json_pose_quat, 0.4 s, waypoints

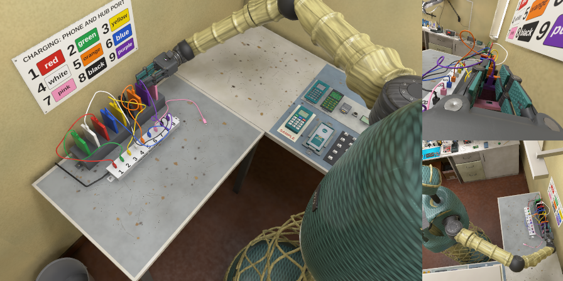R 839 -397 176, 41 91 -5, 91 -41 1, 24. Camera 382 350 1117, 11 -52 -84, -94 -32 7
{"arm": {"position": [0.839, -0.397, 0.176], "rotation": [0.373, -0.606, -0.395, -0.581], "gripper": 0.024}}

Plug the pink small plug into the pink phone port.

{"arm": {"position": [0.836, -0.405, 0.179], "rotation": [0.372, -0.607, -0.397, -0.578]}}
